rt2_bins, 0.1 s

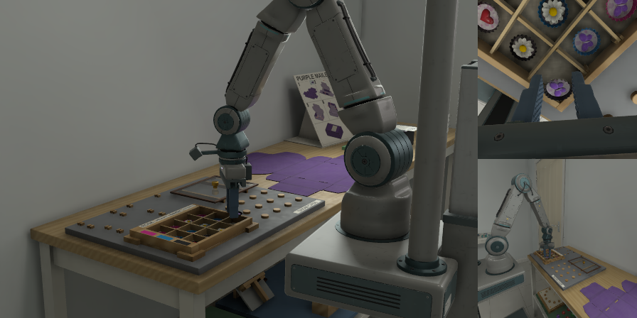R 412 -6 867, 0 0 -100, 62 -78 0, 30. Base. Camera -314 1274 1374, 47 -85 -25, -87 -48 0

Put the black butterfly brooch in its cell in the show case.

0 128 129 126 128 128 128 187 128 128 128
